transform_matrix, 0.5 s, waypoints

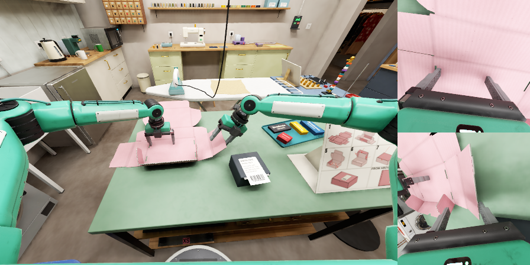R 567 -100 92, -4 50 -86, 7 -86 -50, 70. L 630 188 15, 1 0 -100, 9 -100 0, 109. Base. Head -1 41. Camera 137 -2 522, 75 -1 -66, -1 -100 0
right matrix: 0.997 0.072 -0.042 0.567 0.083 -0.861 0.501 -0.100 0.000 -0.503 -0.864 0.092; gripper: 0.070
left matrix: 0.996 0.093 0.006 0.630 0.093 -0.996 0.001 0.188 0.006 -0.001 -1.000 0.015; gripper: 0.109
base: 0.000 0.000 0.000
head: -0.009 0.723

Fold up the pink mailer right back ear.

right matrix: 0.996 0.082 -0.025 0.572 0.084 -0.869 0.487 -0.028 0.019 -0.487 -0.873 0.157; gripper: 0.073
left matrix: 0.996 0.094 0.002 0.629 0.094 -0.995 0.010 0.189 0.003 -0.010 -1.000 0.006; gripper: 0.110
